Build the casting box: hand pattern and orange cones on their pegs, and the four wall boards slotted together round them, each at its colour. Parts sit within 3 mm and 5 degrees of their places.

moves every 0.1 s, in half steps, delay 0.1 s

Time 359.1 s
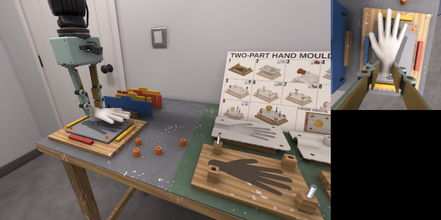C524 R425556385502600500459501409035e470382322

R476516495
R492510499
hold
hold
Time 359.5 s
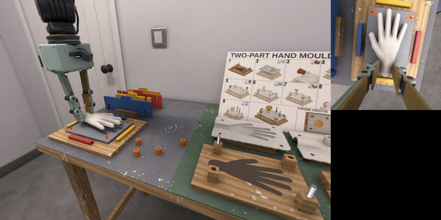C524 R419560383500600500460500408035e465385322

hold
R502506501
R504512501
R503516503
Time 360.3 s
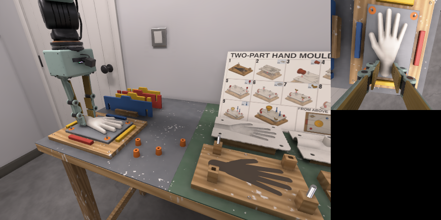C524 R419564384500600500460500408035e464388325

hold
R500504500500500500510
hold
hold
hold
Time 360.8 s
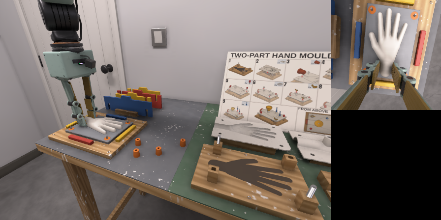C524 R419565384500600500460500408037e464388325

hold
hold
R500486500500500500490
R500466500
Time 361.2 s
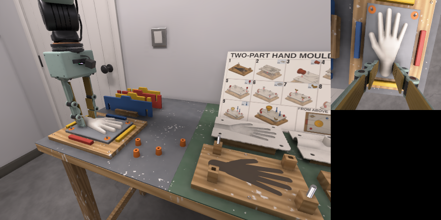C524 R419565384500600500460500408045e464388325

R501436498500500500488
R505422498
R529438486
R557470471
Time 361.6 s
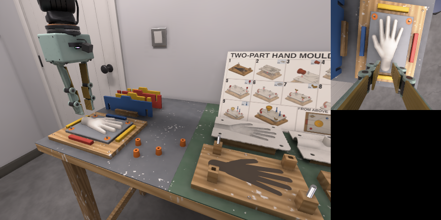C524 R420551383500600501460501408034e468381320

R585500458
R602514448
R610522444
R611524443
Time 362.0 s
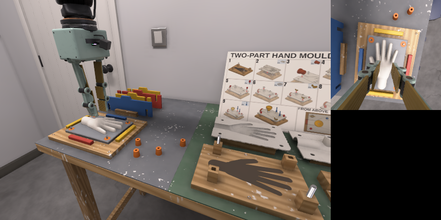C524 R439551373499600501460500408034e478373315

R610530444
R607534447
R594534453
R576532461
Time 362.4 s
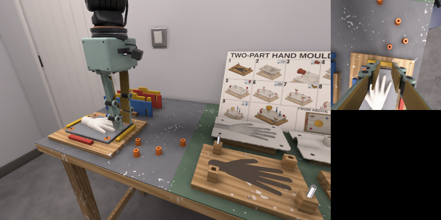C524 R463558361498600501460500408034e489368314

R550528472
R527522485
R511512494
hold
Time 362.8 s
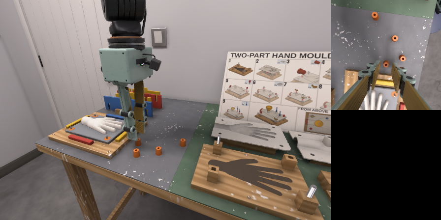C524 R472563356499600501460500408034e493368317

R500500500
hold
R500502500
R500516500
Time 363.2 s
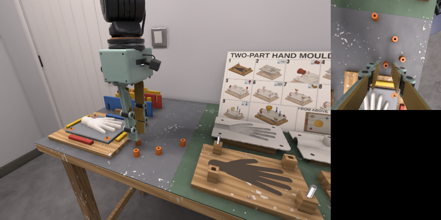C524 R473563356500600500460500408034e492369318

R502532501
R502536501
R500528500
R500514500
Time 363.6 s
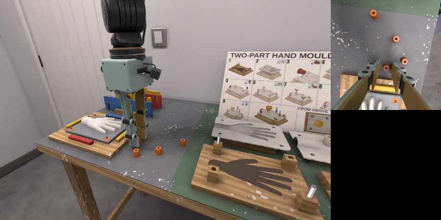C524 R473569356500600500460500408034e490373322

hold
hold
R500500500500500500466
hold
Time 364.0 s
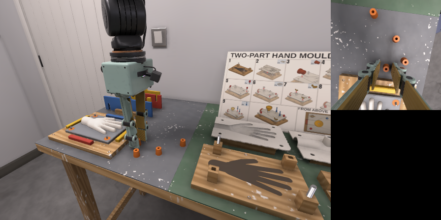C524 R473571356500600500460500408034e489374323

hold
hold
hold
hold
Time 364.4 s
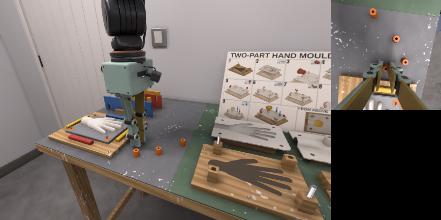C524 R473571356500600500460500408017e489374323

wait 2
R498480499
R491458501
R460440499
R425438500
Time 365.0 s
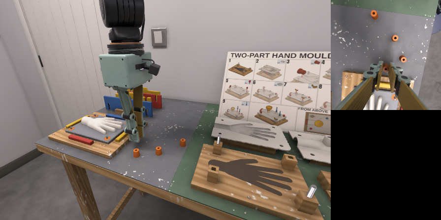C524 R471564356500600500460500408017e491371320

R402458498
R399488499
R425512500
R460518499
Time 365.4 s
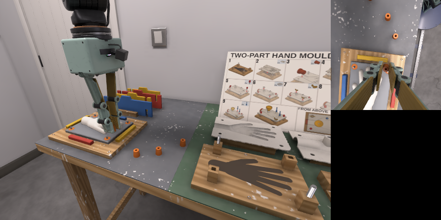C524 R451557356502600500460501408017e483368311

R485514500
hold
hold
hold
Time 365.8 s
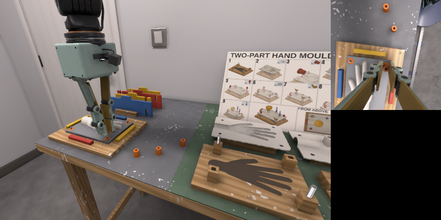C524 R448560356500600500460500408017e479370312

R494506498505500510500
R492510499512500520500
R496508500512500520500
R500504500506500513500
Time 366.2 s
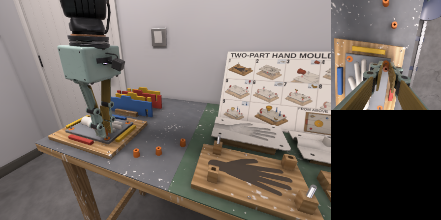C524 R447561356492600505460501408017e481369312

R499504502503500508500
R497504501502500507500
R496504499502500507500
R496506499503500508500
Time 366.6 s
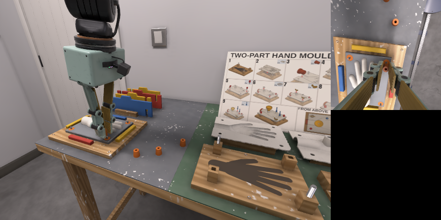C524 R447561357485599508459501409017e483369312

R498506499504500506500
R502506501
hold
hold
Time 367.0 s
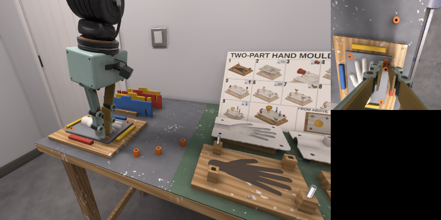C524 R446562357482598511459502409017e484368313

hold
R504510495
R504516495
R505522493
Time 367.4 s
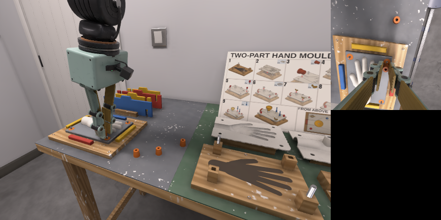C524 R446562357481598511459503409017e484369313

R505526493
R505526493
R507530494
R507532494
